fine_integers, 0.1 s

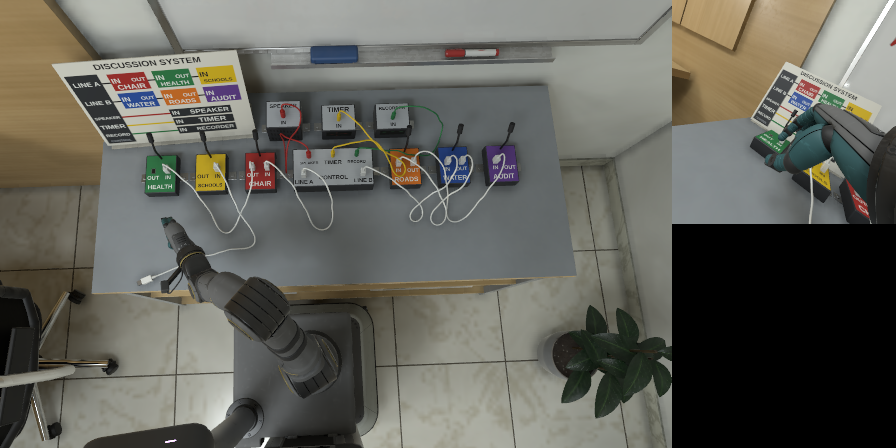R 392 348 113, 36 49 -79, 85 18 50, 15, tips 13 20 105, 13 58 105, 5 36 62. Base. Camera 116 -43 1280, 23 -2 -97, -4 -100 2
39193,34803,11297,17337,24080,10090,1473,1304,2012,10491,1299,5848,10534,492,3641,6198,0,0,0

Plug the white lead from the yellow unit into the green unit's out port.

35568,36113,9586,18066,26713,10927,1480,1308,2018,10493,1269,5908,10532,484,3647,6196,0,-4,0
